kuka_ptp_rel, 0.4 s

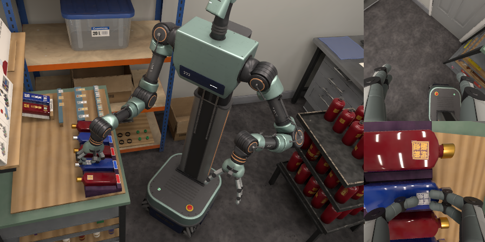R joints 20 0 84 -11 -91 41, 573 -283 86, 21 -19 -96, 71 -64 29, 18, tips 0 -19 129, 12 16 131, -12 16 131. L joints -10 41 137 32 -92 119, 421 311 212, 43 0 -90, 0 -100 0, 126, tips 0 75 145, 12 -74 147, -12 -74 147. Torso joints 785. Base. Camera 1209 422 1331, -65 -29 -71, -52 85 13

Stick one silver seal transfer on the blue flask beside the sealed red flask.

R: PTP_REL {A1 -2.22, A2 -1.57, A3 2.51, A4 -4.15, A5 2.79, A6 0.06}
R: GRIP(25.0)
R: SET_thumb({thumb_x 0.0, thumb_y -1.0, thumb_z 0.0})
R: SET_index({index_x 0.0, index_y 1.5, index_z 0.0})
R: SET_middle({middle_x 0.0, middle_y 1.5, middle_z 0.0})
L: PTP_REL {A1 -0.09, A2 0.20, A3 0.05, A4 0.10, A5 0.13, A6 0.15}
